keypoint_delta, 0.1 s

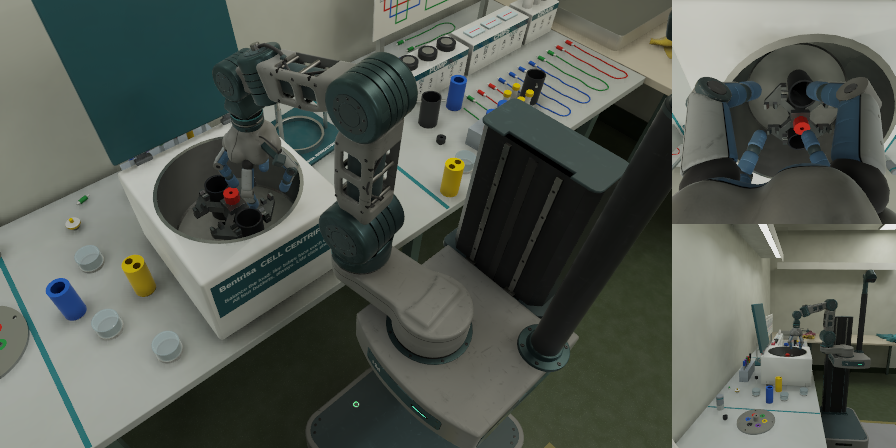R -169 792 769, -1 100 0, -99 -1 11, 84, tips 0 -52 157, 51 0 157, 0 52 157, -51 0 157. Base. Camera 1053, -1 77 64, 100 1 0

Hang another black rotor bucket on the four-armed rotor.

R520490517506499493499501507t500500500i500500500m500501500r500500500 B500500500
